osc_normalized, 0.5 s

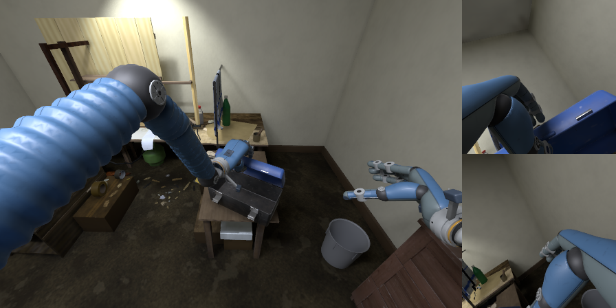R 573 -436 474, 69 52 -50, 65 -74 13, 154, tips 26 -17 196, 37 167 199, 7 168 200, -22 168 194. L 876 -58 331, 62 -34 -70, -62 34 -71, 49, tips 27 -22 198, 37 -95 198, 7 -99 198, -22 -96 194. Camera 108 -1 905, 81 3 -58, 3 -100 0

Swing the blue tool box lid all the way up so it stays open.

[0.000, 0.000, 0.000, 0.000, 0.000, 0.000, -1.00, 0.000, 0.000, 0.000, 0.000, 0.000, 0.000, 0.000, 0.000, 0.000, 0.000, 0.000, 0.000, 0.245, -0.131, 0.059, 0.052, 0.088, -0.006, 0.72, -0.002, -0.094, -0.007, 0.001, 0.101, -0.005, -0.001, 0.104, -0.004, -0.001, 0.094, 0.002]
